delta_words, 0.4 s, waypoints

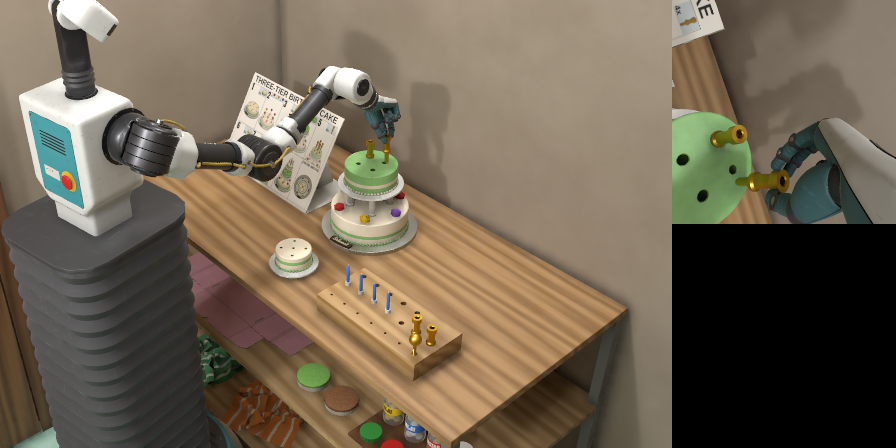R 137 1136 2063, 35 93 -13, 35 0 94, 18, tips 15 29 125, 24 62 126, 7 63 126, -10 41 61, -22 41 54. Base. Camera 1443, 0 57 82, 100 0 0

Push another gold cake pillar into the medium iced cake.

R left 1 down 5 away 16 ccw 2 close 15t500505499i500498499m500497499r500500500l500500500 B500500500
